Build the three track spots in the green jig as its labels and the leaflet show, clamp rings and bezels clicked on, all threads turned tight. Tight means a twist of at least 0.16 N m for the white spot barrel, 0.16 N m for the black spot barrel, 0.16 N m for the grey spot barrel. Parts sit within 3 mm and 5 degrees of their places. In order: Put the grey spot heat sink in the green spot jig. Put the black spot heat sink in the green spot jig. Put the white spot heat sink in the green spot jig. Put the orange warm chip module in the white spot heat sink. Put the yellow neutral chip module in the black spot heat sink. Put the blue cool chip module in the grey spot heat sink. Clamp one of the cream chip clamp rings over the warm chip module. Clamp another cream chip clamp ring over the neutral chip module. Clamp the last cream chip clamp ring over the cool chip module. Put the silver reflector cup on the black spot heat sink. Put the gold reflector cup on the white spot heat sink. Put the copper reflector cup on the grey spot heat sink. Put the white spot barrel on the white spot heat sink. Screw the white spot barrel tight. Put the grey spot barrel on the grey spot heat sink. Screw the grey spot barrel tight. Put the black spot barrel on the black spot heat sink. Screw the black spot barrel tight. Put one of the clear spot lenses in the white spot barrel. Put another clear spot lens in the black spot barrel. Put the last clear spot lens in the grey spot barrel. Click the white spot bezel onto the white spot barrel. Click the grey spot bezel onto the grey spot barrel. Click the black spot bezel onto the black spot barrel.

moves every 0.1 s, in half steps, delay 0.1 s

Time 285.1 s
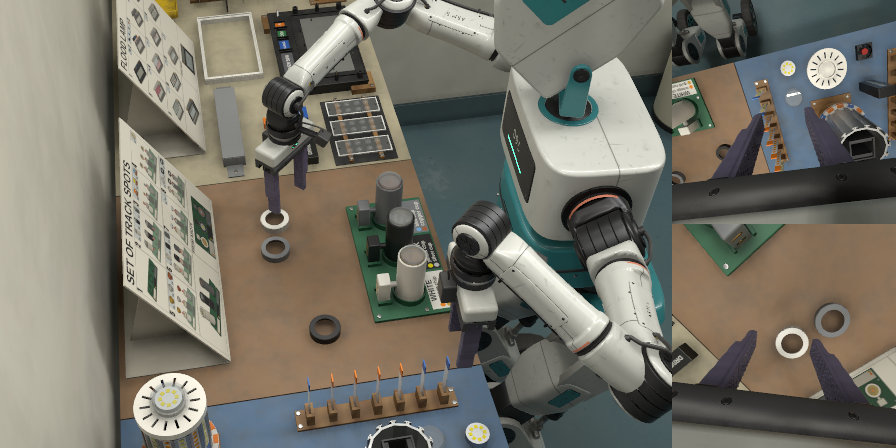C547 R470836578500600501439501420074e523751630 L544789454500600500509500400057e599756416

R471550499497508501500e490528479
R492534498
hold
hold
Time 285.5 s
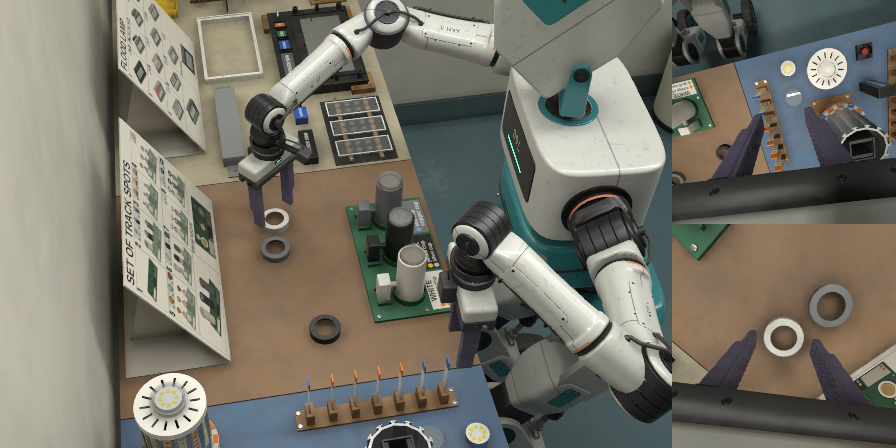C547 R464846578500600500435500424074e520759624 L544789454500600500509500400057e599756416

R499500502
hold
R500508500
R503520499
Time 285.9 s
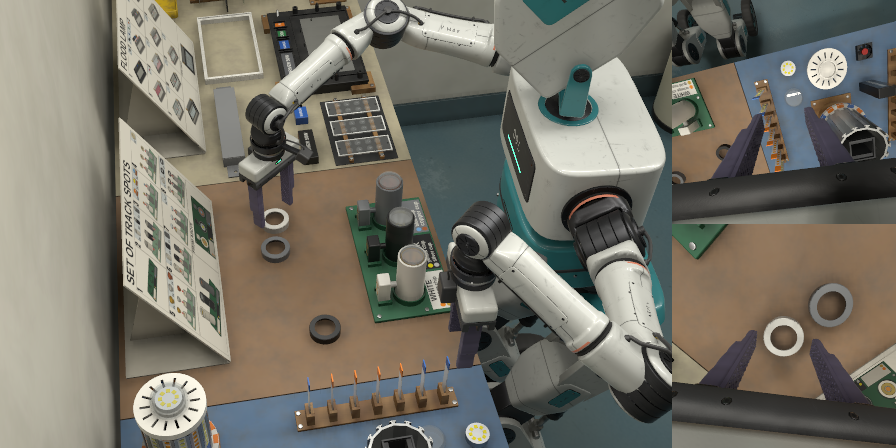C547 R464846578500600500435500424074e520759624 L544789454500600500509500400057e599756416

R502528501
R500528500
R500520500
R500512500
